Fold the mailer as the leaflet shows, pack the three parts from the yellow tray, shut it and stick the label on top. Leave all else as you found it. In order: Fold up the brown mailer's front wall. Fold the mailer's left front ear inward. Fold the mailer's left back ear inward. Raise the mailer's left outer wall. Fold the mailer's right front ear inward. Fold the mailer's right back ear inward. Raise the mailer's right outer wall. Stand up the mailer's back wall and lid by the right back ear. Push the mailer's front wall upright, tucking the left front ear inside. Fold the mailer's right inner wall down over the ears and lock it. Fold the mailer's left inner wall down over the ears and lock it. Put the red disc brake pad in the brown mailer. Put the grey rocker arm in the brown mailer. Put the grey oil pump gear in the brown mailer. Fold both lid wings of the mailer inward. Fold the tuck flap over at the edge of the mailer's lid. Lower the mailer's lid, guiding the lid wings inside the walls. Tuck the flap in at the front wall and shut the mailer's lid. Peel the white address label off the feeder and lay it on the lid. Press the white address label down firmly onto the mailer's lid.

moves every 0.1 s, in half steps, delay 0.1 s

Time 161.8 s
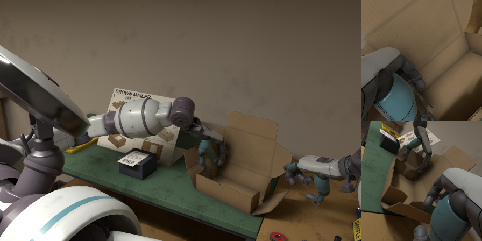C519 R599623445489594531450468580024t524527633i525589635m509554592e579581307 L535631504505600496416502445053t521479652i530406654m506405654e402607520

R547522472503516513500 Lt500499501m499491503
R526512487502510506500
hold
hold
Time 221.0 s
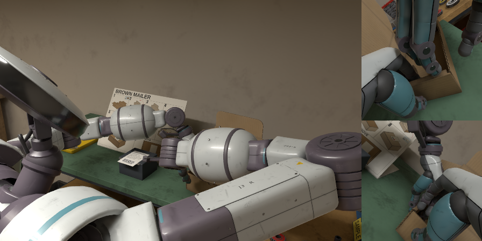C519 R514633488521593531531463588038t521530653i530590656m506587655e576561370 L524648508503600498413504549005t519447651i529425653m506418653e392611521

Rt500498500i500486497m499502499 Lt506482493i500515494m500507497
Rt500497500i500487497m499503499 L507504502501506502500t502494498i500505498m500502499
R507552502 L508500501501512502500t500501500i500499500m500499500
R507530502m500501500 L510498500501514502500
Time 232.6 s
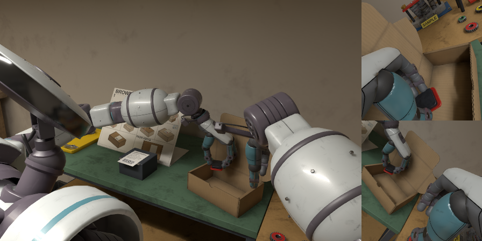C519 R552592419505599513536486592036t521530653i530586655m506586655e568580282 L541627496503600506403501523032t521471653i530419654m506419654e406596520

L498510501
L500498500
hold
hold
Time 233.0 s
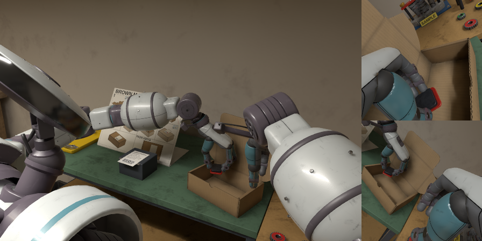C519 R552592419505599513536486592036t521530653i530586655m506586655e568581282 L540630496503600506403502523032t521471653i530419654m506419654e405598520

hold
hold
L498498501
hold
L500498500
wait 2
L503518497500506500500
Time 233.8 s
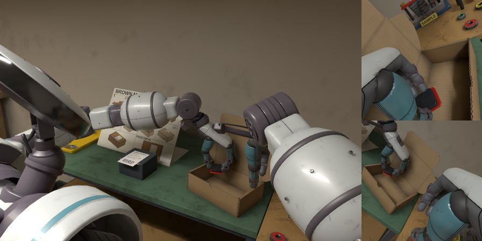C519 R552592419505599513536486592036t521530653i530586655m506586655e568581282 L540629496503600506403502523032t521471653i530419654m506419654e405598520

L507540497500512500500
L507558497
L504562499
L499558498e496528498
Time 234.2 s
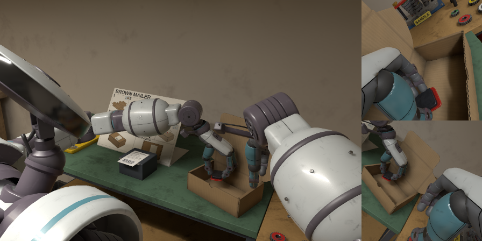C519 R552592419505599513536486592036t521530653i530586655m506586655e568581282 L542638496503600506404502528032t521471653i530419654m506419654e406603520

L497548500e494518499
L499536498
L500526500
L501518502
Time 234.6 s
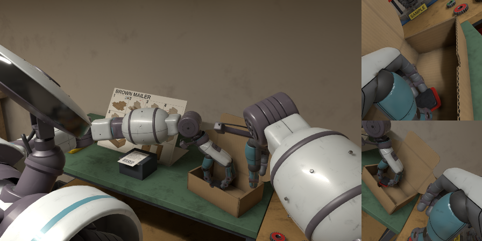C519 R552592419505599513536486592036t521530653i530586655m506586655e568581282 L541648495503600506404502528032t521471653i530419654m506419654e405608520

L501512502
L500512500
Lt502482496i500512497m500506498
Lt501494499i500504499m500502499
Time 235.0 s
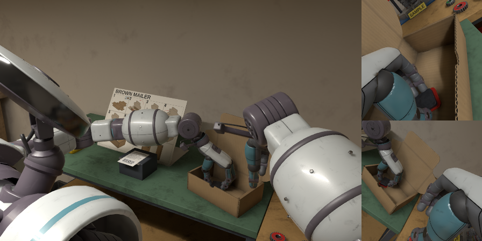C519 R552592418505599513536486592036t521530653i530586655m506586655e568581282 L541649495503600506404501528032t521471653i530419654m506419654e405609519

Lt501500500i500499500m500499500
Lt500501500
L498512501i500499500
Lt500502500m500499500
Lt500504500i500497500m500497500
Lt501507500i500492500m500492500
Lt501507501i499491500
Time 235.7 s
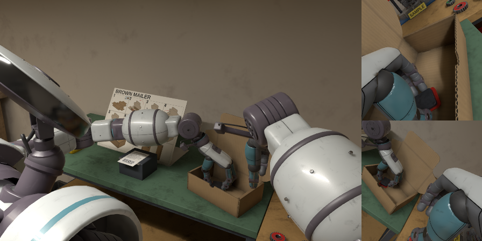C519 R552592418505599513536486592036t521530653i530586655m506586655e568581282 L541649495503600506404501528036t520472652i530417654m506416654e405609519

Lt501508501i499491500m500496500
Li499494500
Lt501507501i500499500
Li500502500
